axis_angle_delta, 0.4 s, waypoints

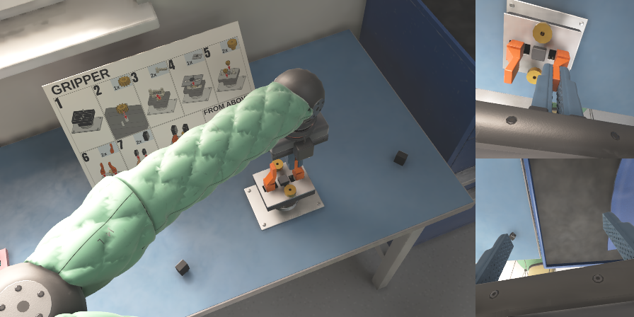R 774 -355 364, 0 0 -100, 0 -100 0, 110. L 660 122 147, 0 0 -100, -14 -99 0, 7. Camera 258 396 969, 49 -19 -85, -48 -87 -8

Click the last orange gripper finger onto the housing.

right position: -0.1 0.0 0.1
left position: -0.1 0.0 -1.4; rotation: 0.16 -0.97 -0.18 0.1; gripper: 0.0
